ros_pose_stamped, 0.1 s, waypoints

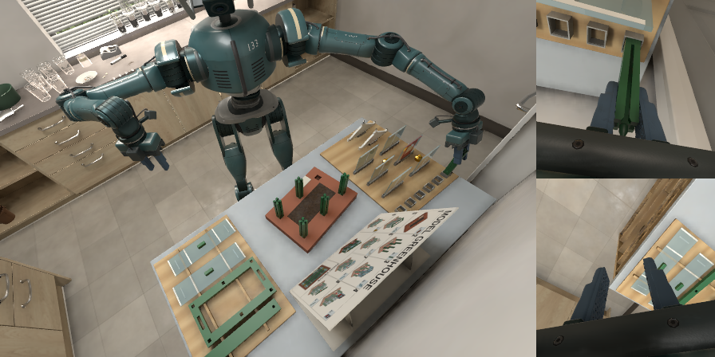R 369 -328 1093, 1 1 -100, 34 94 1, 40. L 546 642 911, 34 13 -93, -35 94 0, 20. Base. Camera 930 -43 1641, -59 4 -81, 25 96 -13
right_pose: {position: {x: 0.3694, y: -0.3282, z: 1.0928}, orientation: {x: 0.172, y: 0.985, z: 0.004, w: 0.002}}
right_gripper: {position: 0.0405}
left_pose: {position: {x: 0.5459, y: 0.6420, z: 0.9113}, orientation: {x: -0.176, y: 0.967, z: 0.035, w: 0.181}}
left_gripper: {position: 0.0196}
base: {forward: 0.0000, left: 0.0000, turn_left: 0.000}

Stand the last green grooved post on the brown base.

right_pose: {position: {x: 0.3688, y: -0.3277, z: 1.0928}, orientation: {x: 0.168, y: 0.986, z: 0.001, w: 0.002}}
left_pose: {position: {x: 0.5452, y: 0.6412, z: 0.9312}, orientation: {x: -0.173, y: 0.968, z: 0.030, w: 0.179}}
left_gripper: {position: 0.0000}
base: {forward: -0.0001, left: -0.0002, turn_left: 0.000}
